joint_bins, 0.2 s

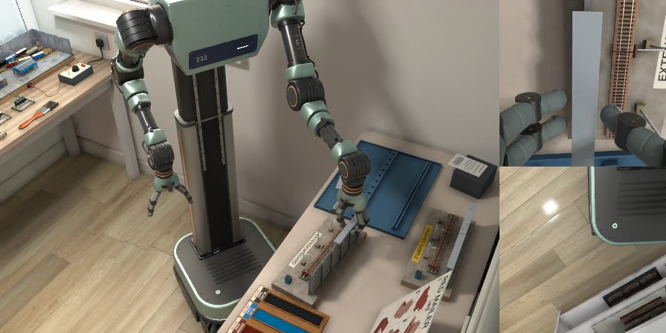R joints -49 1 107 0 -58 -90, 99 -241 769, 0 0 -100, -1 100 0, 126, tips 0 -75 146, 12 74 147, -12 74 147. L joints 36 -8 49 -7 -86 30, 596 165 905, 0 1 -100, -91 -42 -1, 26, tips 0 23 146, 12 -21 147, -12 -21 147. Torso joints 881. Base. Camera 1540 -603 2139, -70 33 -64, 46 89 -4

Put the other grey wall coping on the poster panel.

128 128 128 128 128 128 255 128 128 128 128 128 128 128 128 128 127 128 132 128 125 128 53 128 128 128 128 128 128 128 128 128 128 128 128 128
